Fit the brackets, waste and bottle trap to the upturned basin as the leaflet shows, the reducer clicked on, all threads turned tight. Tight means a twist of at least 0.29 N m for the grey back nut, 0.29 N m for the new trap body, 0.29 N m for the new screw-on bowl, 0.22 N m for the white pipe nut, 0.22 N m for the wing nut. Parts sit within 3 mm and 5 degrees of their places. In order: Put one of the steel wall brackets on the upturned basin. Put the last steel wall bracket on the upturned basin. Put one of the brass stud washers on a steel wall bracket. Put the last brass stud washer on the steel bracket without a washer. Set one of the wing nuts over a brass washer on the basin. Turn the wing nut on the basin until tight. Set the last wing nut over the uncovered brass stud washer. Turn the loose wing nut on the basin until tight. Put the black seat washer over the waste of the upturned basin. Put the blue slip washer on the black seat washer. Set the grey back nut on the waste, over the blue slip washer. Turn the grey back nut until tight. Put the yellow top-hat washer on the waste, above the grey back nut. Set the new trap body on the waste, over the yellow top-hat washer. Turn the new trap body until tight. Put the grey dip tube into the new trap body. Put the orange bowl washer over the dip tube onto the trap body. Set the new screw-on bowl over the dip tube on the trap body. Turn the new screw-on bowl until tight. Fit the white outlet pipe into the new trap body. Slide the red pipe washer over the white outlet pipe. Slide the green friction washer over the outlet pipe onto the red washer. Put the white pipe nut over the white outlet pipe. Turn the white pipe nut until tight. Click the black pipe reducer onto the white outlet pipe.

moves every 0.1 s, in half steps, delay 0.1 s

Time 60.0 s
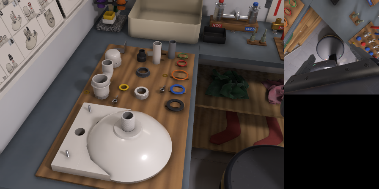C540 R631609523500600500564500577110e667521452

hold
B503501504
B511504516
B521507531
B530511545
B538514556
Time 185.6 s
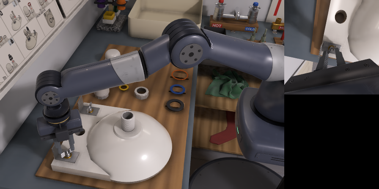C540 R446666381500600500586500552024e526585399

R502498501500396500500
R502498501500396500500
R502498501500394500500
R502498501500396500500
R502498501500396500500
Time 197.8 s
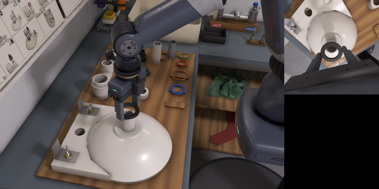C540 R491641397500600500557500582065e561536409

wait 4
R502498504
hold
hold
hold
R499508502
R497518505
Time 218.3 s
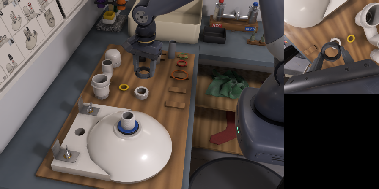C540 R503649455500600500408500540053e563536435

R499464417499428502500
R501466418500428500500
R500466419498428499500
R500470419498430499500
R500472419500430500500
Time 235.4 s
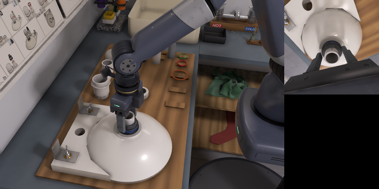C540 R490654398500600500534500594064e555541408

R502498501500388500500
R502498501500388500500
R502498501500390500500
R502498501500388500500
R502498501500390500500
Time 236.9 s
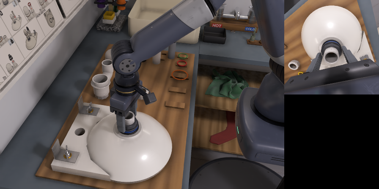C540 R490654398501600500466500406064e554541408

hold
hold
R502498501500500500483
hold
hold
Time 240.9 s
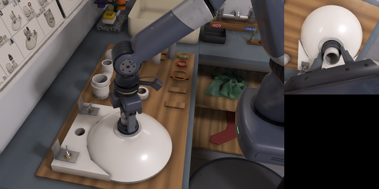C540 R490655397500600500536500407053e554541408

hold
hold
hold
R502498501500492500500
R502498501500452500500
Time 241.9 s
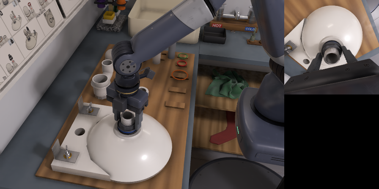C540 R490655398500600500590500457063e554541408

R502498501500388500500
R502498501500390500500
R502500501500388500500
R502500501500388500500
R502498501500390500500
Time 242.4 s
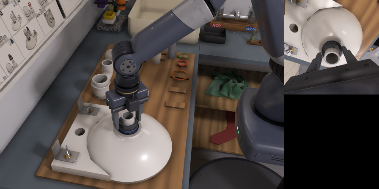C540 R490655397500600500582500557063e554541408

R502498501500390500500
R502498501500390500500
R501498503500390500500
R501498503500388500500
R502498501500388500500
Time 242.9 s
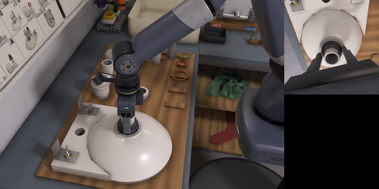C540 R490655398500600500493500600063e554541408

R502500501500388500500
R502500501500388500500
R502498501500390500500
R502498501502390501500
R502498501502388501500
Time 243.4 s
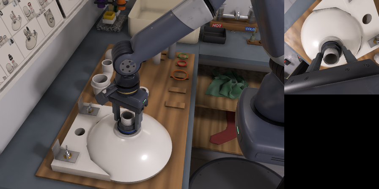C540 R490655398500600499410500543063e554541408

R502498501500388500500
R502498501500388500500
R503498502500388500500
R502498501500390500500
R502498501500390500500
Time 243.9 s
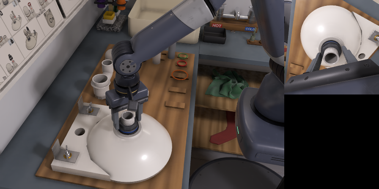C540 R490655398500600500418500443063e554541408

R502500501500388500500
R502500501500396500500
R502498501500434500500
R502498501500476500500
hold
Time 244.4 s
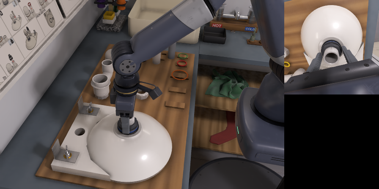C540 R490655398500600500495500400063e554541408

R502500501500500500483
hold
R502498501
hold
R502498501500508500500
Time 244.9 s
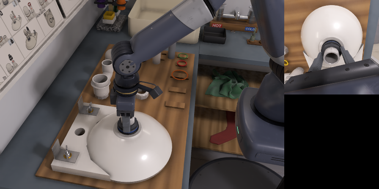C540 R490655398500600500495500400054e554541408

R502498501500548500492
R502498501499588502500
R502498501499606502500
R502498501500612500500
R502498501500614500500
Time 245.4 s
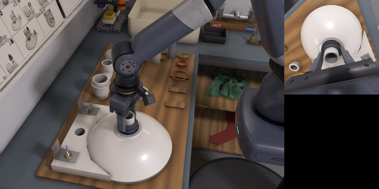C540 R490655398500600500444500417054e554541408

R502498501499612502500
R500498500500612500500
R500498500500612500500
R500498500499612502500
R500498500500610500500
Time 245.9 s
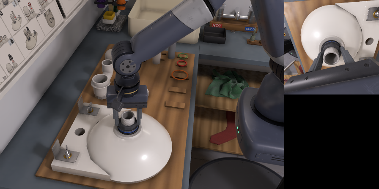C540 R490655398500600500400500508054e554541408

R500498500502610501500
R498498499502612501500
R498498499499612502500
R498498499501612503500
R497498501501610503500
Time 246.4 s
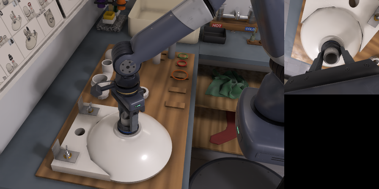C540 R490655398501600500457501590054e554541408

R497498501501612503500
R497498501501612503500
R499498502502612501500
R499498502502610501500
R498498503502612501500
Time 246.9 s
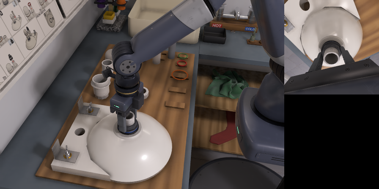C540 R490655397501600499565500576054e554541408

R498498503502610501500
R498498503502610501500
R498498503502612501500
R501498503503610499500
R501498503501612498500
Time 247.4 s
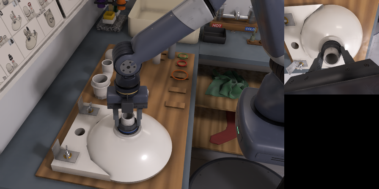C540 R490655397500600499599500483054e554541408

R501498503500612500500
R501498503500612500500
R501498503500604500500
R501498503500566500500
hold
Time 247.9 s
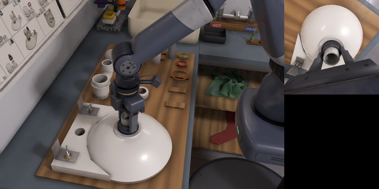C540 R490655397500600500540500408054e554541408

hold
hold
R502498501500500500510
R502498501500500500509
hold
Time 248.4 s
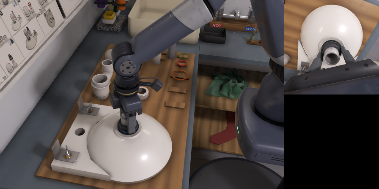C540 R490655397500600500536500407063e554541408

hold
R503498502500476500500
R503498502500432500500
R502498501500402500500
R502498501500392500500
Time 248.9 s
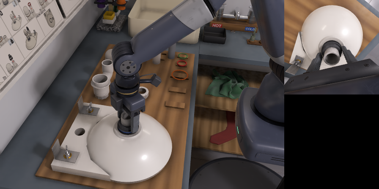C540 R490655398500600500572500430063e554541408

R502500501500390500500
R502500501500390500500
R502498501500390500500
R502498501500392500500
R502498501500392500500
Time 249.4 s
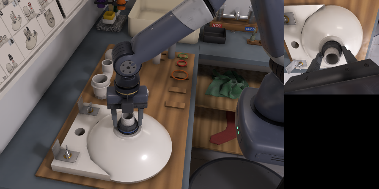C540 R490655397500600500599500516063e554541408

R502498501500390500500
R502498501500390500500
R502498501500392500500
R501500503500414500500
R501500503500458500500
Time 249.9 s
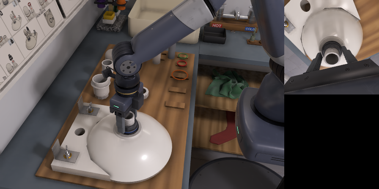C540 R490655398500600500534500594063e554541408

R502498501
R502498501500500500500
R502498501500500500480
hold
hold
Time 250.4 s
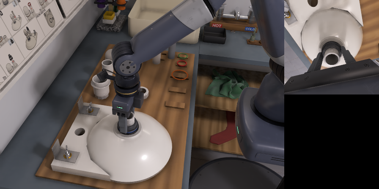C540 R490655398500600500530500595054e554541408

hold
R502498501500524500500
R502498501500564500500
R502498501500592500500
R503498499500602500500
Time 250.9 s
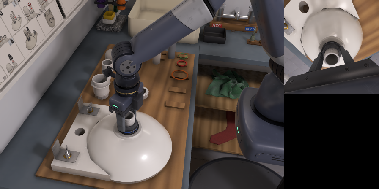C540 R490655398500600500565500576053e554541408

R503498499500606500500
R503498499500604500500
R501498498500604500500
R501498498500602500500
R500498500500604500500
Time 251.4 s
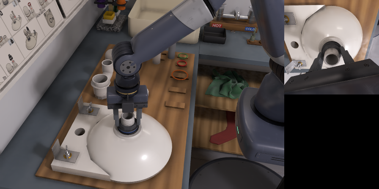C540 R490655398500600500599500488053e554541408

R500498500500602500500
R498498499500594500500
R498498499500580500500
R498498499499558502500
R498498499499540502500
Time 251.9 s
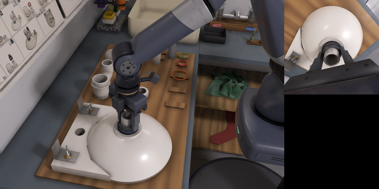C540 R490655398500600500562500421053e554541408

R500498500499526502500
hold
hold
R500498500500506500511
hold
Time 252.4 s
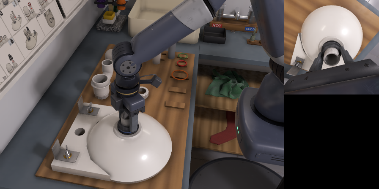C540 R490655397500600500553500415058e554542408

hold
hold
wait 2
R501478503
R502456504
R502446504
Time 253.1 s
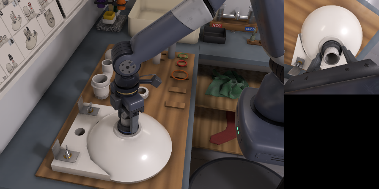C540 R490652398500600500552500415063e556540408

R501450510500496500500
R499460530500482500500
R500472553500466500500
R498488577500450500500
R495500594500438500500
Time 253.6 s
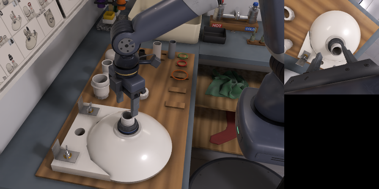C540 R490642404500600500563500422063e560537412

R494510600500432500500
R496516601500430500488
R496522601500430500500
R495526598502432501500
R497530595502434501500
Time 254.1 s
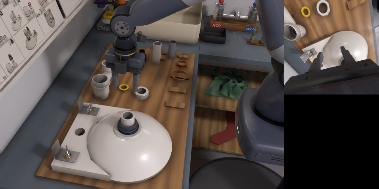C540 R487646433500600499598500480051e556540425

R497532595500432500500
R495536594500434500500
R494542591500436500500
R496548588502438501500
R496550580502444501500
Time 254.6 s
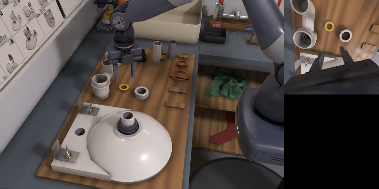C540 R485657458500600499592500540051e549549439

R498552564502460501500
R500552544500480500500
R500544521500492500500
R501534507
R502518501
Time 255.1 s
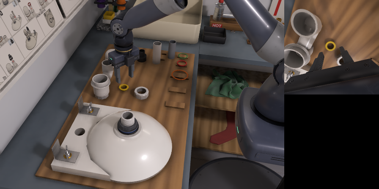C540 R484671471500600499579500562051e544558446

R503504499
hold
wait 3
R501498498
hold
R501498498
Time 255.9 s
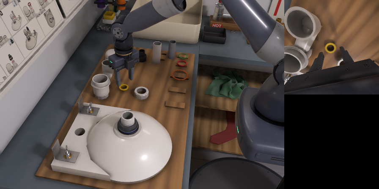C540 R484672471500600500579500562051e544558446

hold
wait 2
R499512502
R496526502
R497530501
R498524499
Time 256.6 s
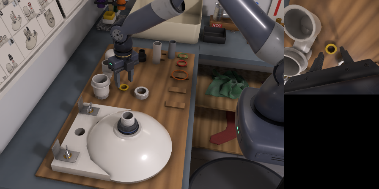C540 R483675471500600500579500562051e542560446

R501516498
R502508501
hold
hold
R501498498500500500484
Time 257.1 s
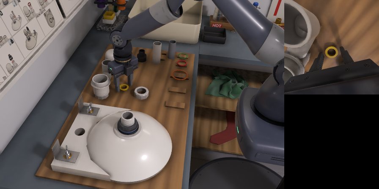C540 R483679471500600500579500562051e541563447

hold
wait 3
R502498501500500500496
hold
hold
hold
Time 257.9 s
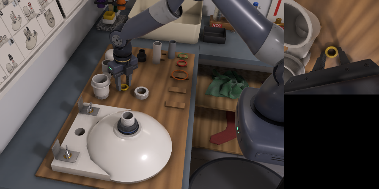C540 R483679471500600500579500562039e540563447

R503478495
R503454486
R504432468
R505424450
R506424437
R508430429500500500500
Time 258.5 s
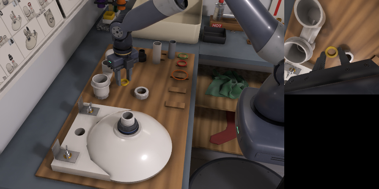C540 R484666464500600500579500562039e545554442

R508434422
R508438417
R506444416
R507448414
R508450413
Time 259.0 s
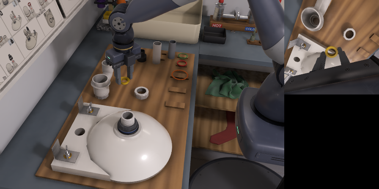C540 R486648441500600500579500562039e556540426

R509452411
R507456410
R508462408
R508472417
R506482428
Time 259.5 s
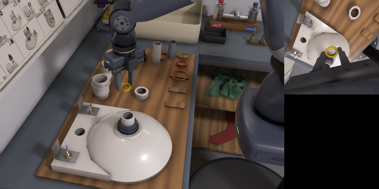C540 R488636416500600500579500562039e562535416

R504494445
R503508463
R503520483
R502524497
R502516501
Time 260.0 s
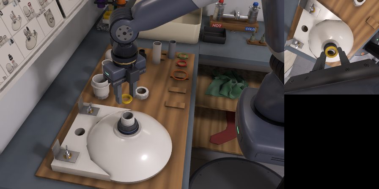C540 R489638405500600500579500562039e561536412

hold
hold
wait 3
R502498504
hold
hold
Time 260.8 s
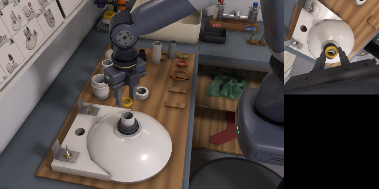C540 R489639405500600500579500562039e561536412

hold
R504500481
R507502463
R509508464
R507514476
R504518489
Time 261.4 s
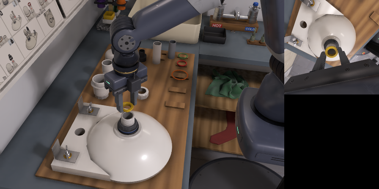C540 R490641398500600500579500562039e561536409

R504518498
R502514501
R502510501
R502506501
hold
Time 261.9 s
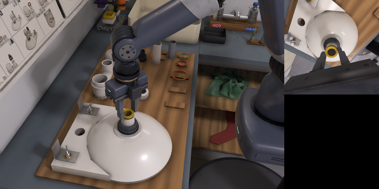C540 R490645397500600500579500562039e559538409

hold
hold
R502504501
R502508501
hold
hold
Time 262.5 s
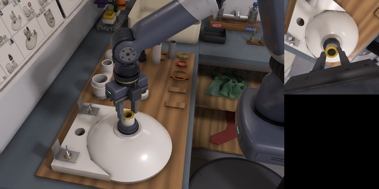C540 R490646397500600500579500562039e558538409

R502500501500500500510
R502500501500500500509
hold
hold
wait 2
R501480507499498502500
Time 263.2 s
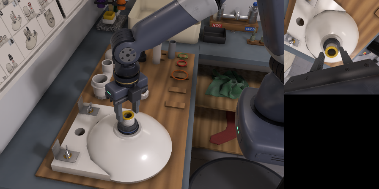C540 R490646397500600500579500562048e558538408

R498464512499490502500
R491460527500466500500
R485468542501442498500
R481476549500428500500
R481484549500426500500
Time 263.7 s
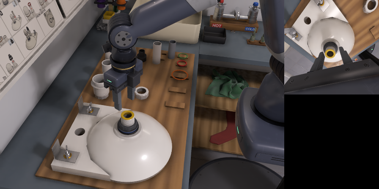C540 R487638405500600500550500587048e560537412

R481490549500426500500
R481494549500426500500
R481496549500426500500
R481498549502426501526
R481500549502426501500
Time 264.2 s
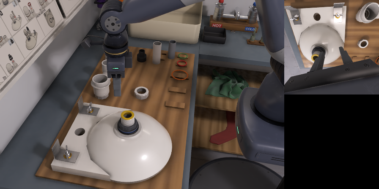C540 R481637417500600499489501599048e557538417

R481500549500424500500
R481502549500424500500
R481504549500426500500
R481504549502426501500
R481506549502426501500
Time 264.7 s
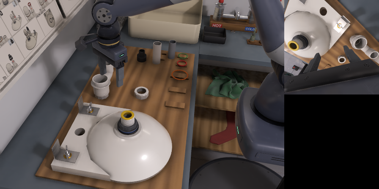C540 R475637430500600499427500569074e553542423

R483506550500426500500
R482508547500424500500
R482510547500426500500
R481512549500424500500
R481514549502424501500
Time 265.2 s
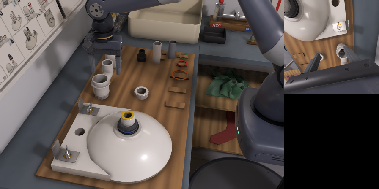C540 R470640444500600499400500505074e547548429

R481516549502424501500
R481520549500426500500
R481526549500428500500
R484536544500444500500
R488542537500462500500
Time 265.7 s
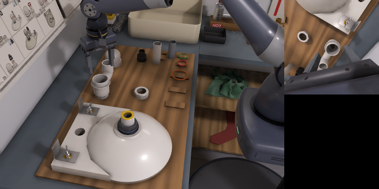C540 R464646457500600500419500441074e541556436

R492542523501480503500
R499534506
R503520499500500500500
hold
hold
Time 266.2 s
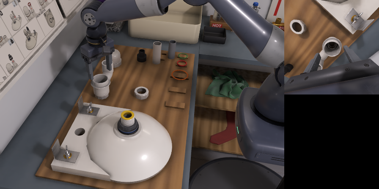C540 R462655461500600500428500431074e538563439

hold
hold
R500516500
R498534499
R498540499500498500500
R500532500
